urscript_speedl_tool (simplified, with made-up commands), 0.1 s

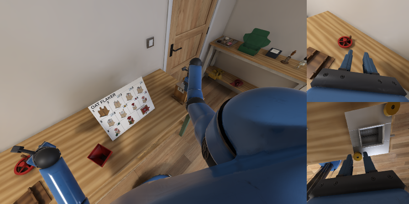R 273 656 669, 0 100 0, 75 0 66, 33. L -582 618 177, -77 57 27, 33 1 94, 33. Base. Camera 832, 0 78 63, 100 0 0

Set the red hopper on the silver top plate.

right: speedl(in_tool([0.019, -0.082, -0.114, -0.06, 0.07, -0.13]), a=5)
right: rq_move(165)
left: speedl(in_tool([0.000, 0.000, 0.000, 0.00, 0.00, 0.00]), a=5)
left: rq_move(166)
set_base([0.000, 0.000, 0.00])
